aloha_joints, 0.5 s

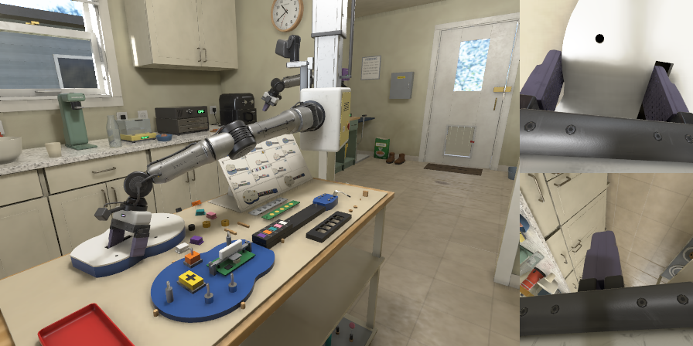R joints -15 121 24 121 96 -57 -42, 481 -366 333, 52 0 -85, -85 0 -52, 0. L joints 77 74 -116 25 111 -53 -143, 335 921 45, 4 37 -93, 100 -10 0, 83. Torso joints 334. Base. Camera -290 1389 436, 41 -87 -27, -91 -42 -3
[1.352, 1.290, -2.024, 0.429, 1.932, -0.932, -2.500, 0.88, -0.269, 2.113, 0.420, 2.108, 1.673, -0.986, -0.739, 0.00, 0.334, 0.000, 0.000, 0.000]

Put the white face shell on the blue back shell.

[1.425, 1.321, -2.032, 0.480, 1.859, -0.957, -2.471, 0.78, -0.270, 2.114, 0.421, 2.108, 1.673, -0.985, -0.738, 0.00, 0.334, 0.000, 0.000, 0.001]
